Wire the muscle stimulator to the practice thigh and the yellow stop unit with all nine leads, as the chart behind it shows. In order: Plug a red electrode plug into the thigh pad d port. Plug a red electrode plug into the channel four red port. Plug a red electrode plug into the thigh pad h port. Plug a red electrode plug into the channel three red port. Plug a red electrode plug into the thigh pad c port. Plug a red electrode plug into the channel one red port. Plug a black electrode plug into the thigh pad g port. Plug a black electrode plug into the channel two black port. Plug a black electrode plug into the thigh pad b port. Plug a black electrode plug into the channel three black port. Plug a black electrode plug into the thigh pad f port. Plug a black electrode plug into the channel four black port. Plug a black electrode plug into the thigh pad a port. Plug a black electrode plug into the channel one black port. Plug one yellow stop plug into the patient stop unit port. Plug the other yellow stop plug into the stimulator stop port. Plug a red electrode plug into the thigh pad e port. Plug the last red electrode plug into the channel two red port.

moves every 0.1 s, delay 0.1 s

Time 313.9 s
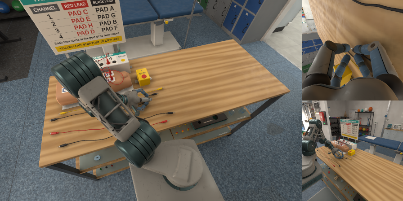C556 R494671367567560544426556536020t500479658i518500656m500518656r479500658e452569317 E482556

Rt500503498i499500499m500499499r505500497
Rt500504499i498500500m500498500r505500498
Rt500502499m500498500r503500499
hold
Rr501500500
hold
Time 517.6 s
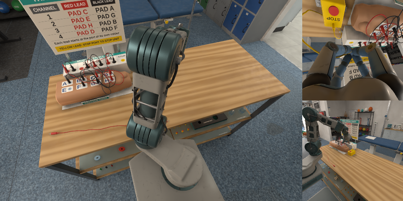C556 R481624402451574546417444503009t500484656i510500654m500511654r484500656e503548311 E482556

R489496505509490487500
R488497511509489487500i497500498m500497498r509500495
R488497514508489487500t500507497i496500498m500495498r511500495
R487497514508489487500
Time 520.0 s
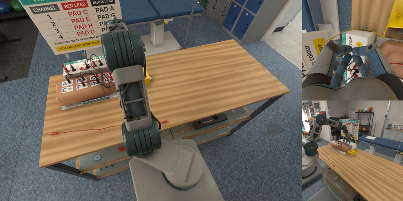C556 R457634427487582555452543424010t500483657i511500655m500512655r483500657e484557325 E482556

R500501500
R501506499502500502500
R502512498503500504500
R502515498503500505500
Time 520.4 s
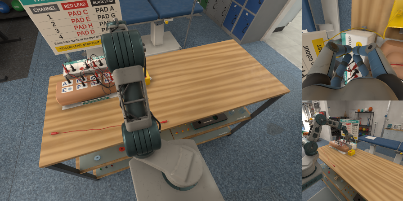C556 R458636427485581557451544425011t500483657i512500655m500513655r483500657e484557325 E482556

R502515499503500505500
R502512500502500504500
R501508500
hold
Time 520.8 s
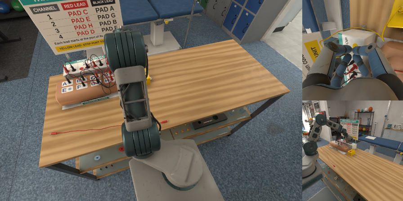C556 R458642427480578559448543426011t500483657i512500655m500513655r483500657e485557326 E482556

hold
R500500499
hold
hold
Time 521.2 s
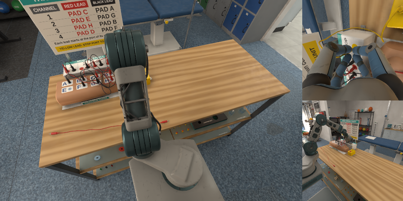C556 R458642427480578559448543426011t500483657i512500655m500513655r483500657e485557326 E482556

R499501500499500499500t500504498i498500499m500498499r506500497
R499502501498499499500
R499502501
R499502501
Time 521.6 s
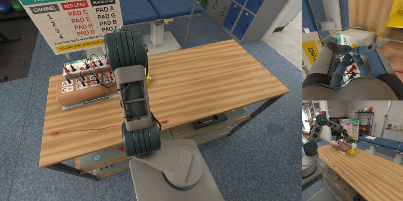C556 R458643427480579558449542425010t500483657i512500655m500513655r483500657e485558327 E482556

R498501500
R498501501
R500502501
R500502500
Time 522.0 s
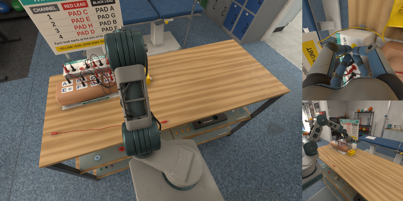C556 R457643427480579558449542425010t500483657i512500655m500513655r483500657e485558327 E482556

hold
hold
hold
R502501501
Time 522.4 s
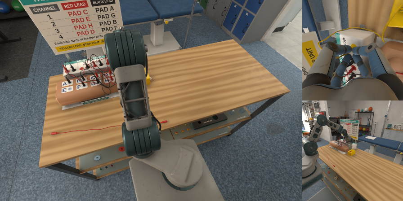C556 R457644427480579558449542425010t500483657i512500655m500513655r483500657e485558327 E482556

R503502501
R503502501
Rt500505498i498500499r507500497
R498502499i497500498m500497499r509500496
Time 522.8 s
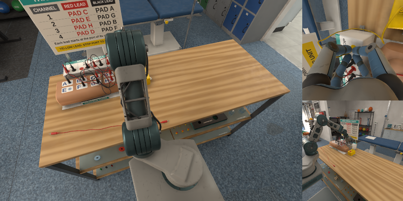C556 R458644427480579558449542425010t500483657i511500655m500513655r483500657e485558328 E482556

R496502499t500507497i495500497m500495498r510500495
R496502499i494500497m500494498r512500495
Rt500508496i493500496m500493496r513500493
Rt500509496i492500496m500492496r514500493
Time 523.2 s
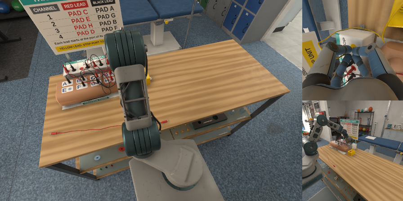C556 R457644427480579558449542425008t500484657i510500654m500511654r484500657e485558328 E482556

hold
R500501500
R502501501
R504502501
R503502501
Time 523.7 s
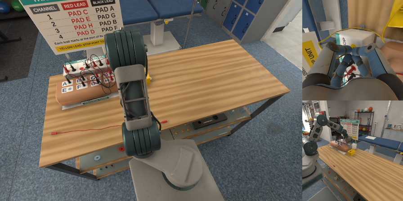C556 R457644427480579558449542425007t500484656i510500654m500511654r484500656e485558328 E482556

hold
R498502500
R496502499
hold
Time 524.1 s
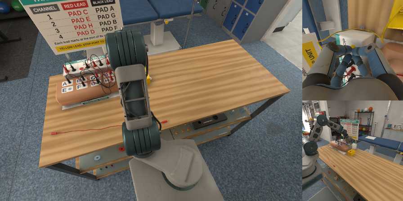C556 R458644427480579558449542425007t500485657i510500654m500511654r484500656e485558328 E482556

hold
R500501500
R501501500
hold
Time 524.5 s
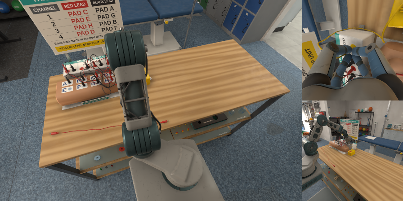C556 R457645427480579558449542425007t500485657i510500654m500511654r484500656e485558328 E482556

Ri494500497m500494497r512500494
Ri493500496m500493496r514500493
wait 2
Rt500504497i498500498m500498498r508500495
Rt500497499i507500501m500507501r499500499
Rt500492501i514500503m500513503r492500501
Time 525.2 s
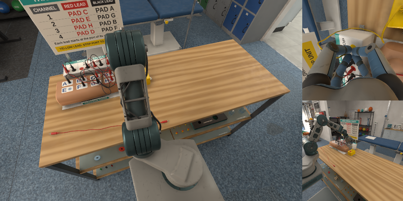C556 R457645427480579558449542425009t500484656i510500654m500511654r484500656e485558328 E482556

Rt500492501i513500503m500512503r491500501
Rt500493501r492500501
Rt500497500i504500501r497500500
R500499501
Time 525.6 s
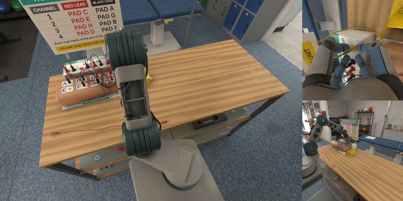C556 R457645427480579558449542425030t500475657i524500657m500523657r475500657e485558328 E482556

Rt500501500
R499499503497500498500
R499498505495500497500
R499498506494500497500
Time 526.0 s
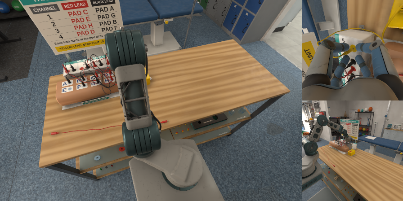C556 R457645428481580557450541424030t500475657i524500657m500524657r475500657e485559329 E482556

R499498506494500498500
hold
R500500501499500499500
hold
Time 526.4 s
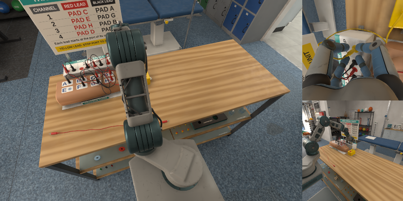C556 R457644429484585550451537421030t500475657i524500657m500524657r475500657e484560332 E482556

R499499500
Rt500505500i495500500m500495500r505500500
R500500500t500511500i489500500m500490500r511500500
Rt500504500i497500500m500497500r503500500
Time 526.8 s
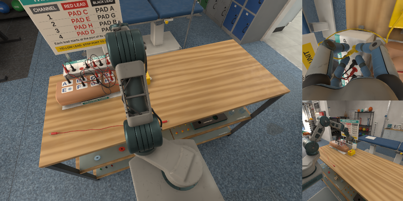C556 R457644429484585550451537421028t500476657i524500657m500523657r476500657e484560332 E482556

Rt500505498i491500497m500492497r508500497
Rt500509494i484500491m500484491r516500491
Rt500516491i475500485m500476485r525500485
Ri481500488m500481488r522500487
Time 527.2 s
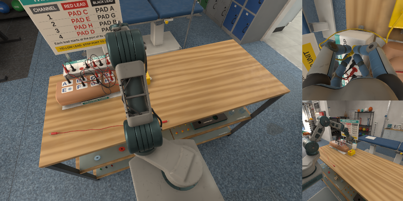C556 R457644429484585550451538421010t500484656i512500655m500513654r483500656e484560332 E482556

Rt500511494i487500492m500488493r518500489
R500500500t500508496i492500495m500492496r514500493
Rm500491495
R500501500i490500494
Rt500508496
R500502500
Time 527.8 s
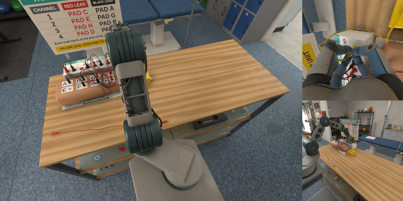C556 R457644430484585550451538421007t500485655i510500654m500510653r484500656e484561333 E482556

R500503501t500509495i488500493m500488493r517500491e498504500
R500505502t500509496i489500494m500489494r515500492
R500506502t500510495i487500492m500487492r518500490
R500507501t500512494i484500490m500485491r520500488
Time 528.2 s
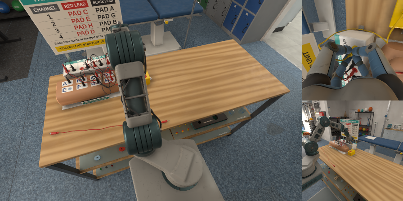C556 R456645430484585550451538421007t500484655i510500654m500510653r484500656e484561333 E482556

R500508501t500513493i483500489m500484490r521500487
R500508501
R500509501m500484490
R500510501
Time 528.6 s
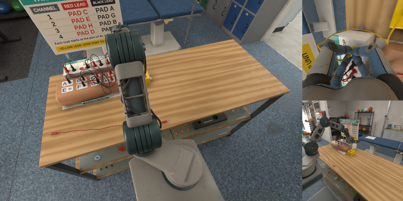C556 R456646430484585551451538421006t500485655i510500653m500510653r484500655e483562333 E482556

hold
hold
R500504500
R500501500
R500500500
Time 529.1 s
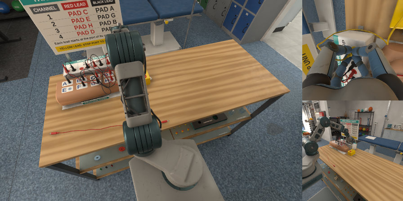C556 R456646430484585551451538421006t500485655i510500653m500510653r484500655e483562333 E482556

R500499500
hold
Rt500507497i490500495m500491495r513499493
Ri491500495r513499493
Rr513499494
Rt500506497i493500496m500493496r510499495
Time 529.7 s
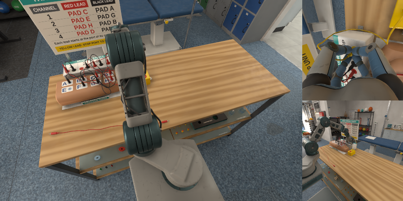C556 R456646430484585550451537421007t500484656i510500654m500510653r484500656e483562333 E482556

R500500501t500502499i497500499m500498499r504500498
Rt500499500i501500500m500501500r499500500
Rt500497500i503500500m500503500r497500500
Rt500495500i505500500m500505500r495500500
R500501500t500493500i511500502m500510502r493500500
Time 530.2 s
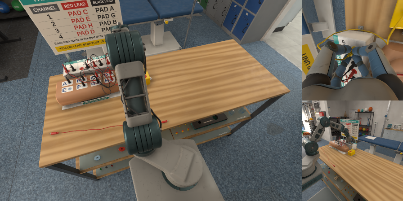C556 R456646430484585550451537421011t500482656i512500654m500512653r482500656e483562333 E482556

Rt500494501i510500503m500510503r495500501
Ri508500503m500508503
Ri506500502m500506502r498500501
R501500499i507500503m500506503
